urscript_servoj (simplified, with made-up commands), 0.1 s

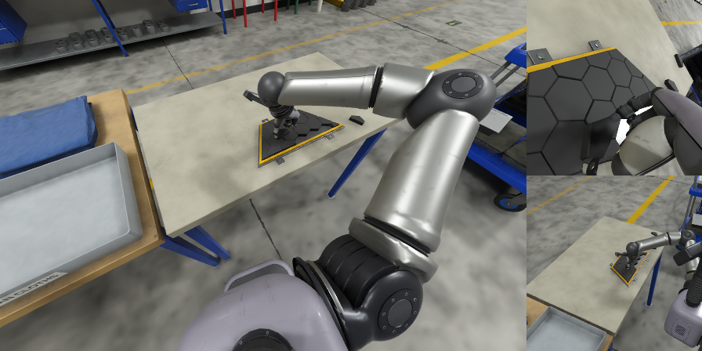R joints 133 48 45 106 -94 -86 116, 497 -241 57, -4 12 -99, 39 -91 -12, 35, tips 13 6 104, 13 69 105, 5 38 53, -8 36 47. Torso joints 676. Base. Head -21 58. Camera 115 -26 474, 50 -19 -85, -36 -93 0
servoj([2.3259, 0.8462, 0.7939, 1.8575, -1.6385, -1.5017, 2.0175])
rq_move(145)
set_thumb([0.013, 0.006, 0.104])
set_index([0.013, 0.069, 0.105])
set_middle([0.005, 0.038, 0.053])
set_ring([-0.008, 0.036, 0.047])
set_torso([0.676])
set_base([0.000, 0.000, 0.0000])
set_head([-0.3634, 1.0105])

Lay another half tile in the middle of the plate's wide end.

servoj([2.3848, 0.9883, 0.7138, 1.8446, -1.6473, -1.5724, 2.0604])
rq_move(192)
set_thumb([0.014, 0.020, 0.103])
set_index([0.014, 0.055, 0.103])
set_base([0.000, 0.000, -0.0004])
set_head([-0.3621, 1.0093])
